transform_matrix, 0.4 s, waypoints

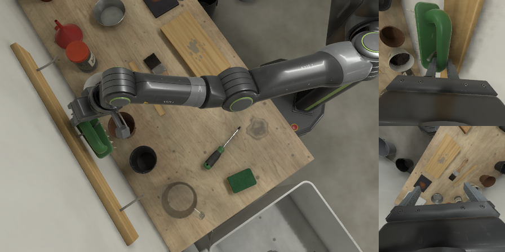R 607 110 441, 0 0 -100, 0 100 0, 110. L 794 538 394, 59 31 -74, 56 50 66, 24. Camera 484 634 1136, 4 -18 -98, -98 -20 0
right matrix: -1.000 -0.001 -0.003 0.607 -0.001 1.000 -0.003 0.110 0.003 -0.003 -1.000 0.441; gripper: 0.110
left matrix: -0.579 0.560 0.593 0.794 0.806 0.504 0.311 0.538 -0.125 0.657 -0.743 0.394; gripper: 0.024

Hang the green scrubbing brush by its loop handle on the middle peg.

right matrix: -1.000 -0.001 -0.002 0.607 -0.001 1.000 -0.001 0.110 0.002 -0.001 -1.000 0.441
left matrix: -0.579 0.560 0.592 0.793 0.806 0.505 0.310 0.538 -0.125 0.657 -0.744 0.393; gripper: 0.044
